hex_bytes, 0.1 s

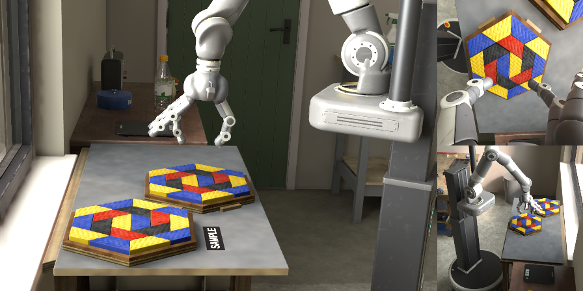R -24 470 1691, -6 100 0, -99 -6 -10, 73, tips 0 -49 175, 30 125 157, 0 48 178, -30 125 157. Base. Camera 1465, 1 28 96, 100 -5 0

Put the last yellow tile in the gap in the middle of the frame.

7ED7807AE80080080085A800800800800800800800800800800800800800800800
